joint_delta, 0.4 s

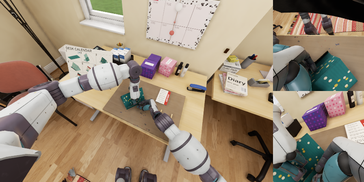R joints 17 29 -38 120 3 -44 96, 528 33 39, 19 80 -57, 93 -33 -16, 0, tips 21 42 154, 24 72 154, 9 54 93. L joints 71 35 -70 102 74 -93 -94, 589 99 62, 34 16 -93, 85 38 37, 36, tips 24 -19 139, 23 -96 140, 8 -54 93. Torso joints 497. Base. Head 8 55. Camera 176 10 719, 57 8 -81, 14 -99 0

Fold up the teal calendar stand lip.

R521496491489501497505503t500500500i499506502m500500500 L500499497503495500501484t496492497i500502500m500501500 T499 B500500500
